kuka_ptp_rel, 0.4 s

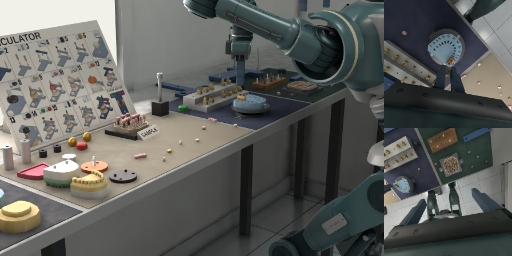R joints 143 38 -103 109 -44 97 -111, 325 -136 291, 0 0 -100, 0 -100 0, 110. L joints 127 47 -118 126 -70 77 -74, 354 174 102, 1 0 -100, -59 81 0, 13. Torso joints 272. Base. Camera -822 1534 553, 67 -67 -31, -70 -71 0

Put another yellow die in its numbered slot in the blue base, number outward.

L: PTP_REL {A1 -1.81, A2 0.52, A3 1.20, A4 5.65, A5 -2.28, A6 -1.07, A7 -5.86}
L: GRIP(8.1)
